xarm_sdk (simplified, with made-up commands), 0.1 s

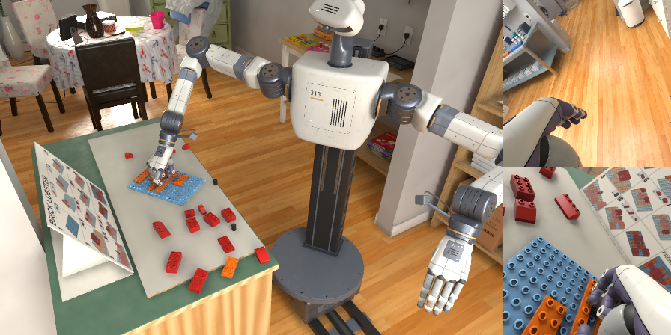R 388 -508 24, 1 0 -100, 100 0 1, 15, tips 17 26 105, 17 68 107, 7 43 74, -10 40 66, -21 40 59. L 564 395 127, 0 0 -100, -98 17 0, 96, tips 15 12 123, 21 -106 124, 4 -106 125, -13 -107 122, -28 -104 102. Base. Camera 1258 263 888, -73 -35 -58, -43 90 -1
right.set_servo_cartesian([387.6, -508.4, 23.6, 179.3, -0.2, 90.1])
right.set_gripper_position(131)
right.move_thumb(17.2, 25.9, 105.2)
right.move_index(17.4, 68.1, 106.6)
right.move_middle(6.6, 43.2, 73.7)
right.move_ring(-9.8, 40.1, 66.4)
right.move_little(-21.0, 39.5, 59.2)
left.set_servo_cartesian([564.4, 395.4, 127.0, 180.0, -0.1, -100.0])
left.set_gripper_position(850)
left.move_thumb(15.0, 12.0, 123.1)
left.move_index(21.1, -105.7, 124.2)
left.move_middle(4.0, -106.2, 125.3)
left.move_ring(-12.5, -106.9, 121.5)
left.move_little(-28.1, -104.4, 102.2)
base.move(0.0, 0.0, 0.0)

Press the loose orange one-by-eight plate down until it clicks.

right.set_servo_cartesian([386.7, -509.6, 8.5, 179.7, -0.3, 90.1])
right.set_gripper_position(137)
right.move_thumb(17.5, 25.3, 106.3)
right.move_index(17.4, 68.3, 107.3)
right.move_middle(6.6, 42.7, 73.4)
right.move_ring(-9.8, 40.1, 66.6)
right.move_little(-20.7, 39.5, 59.2)
left.set_servo_cartesian([565.3, 394.5, 126.7, 179.9, -0.1, -100.0])
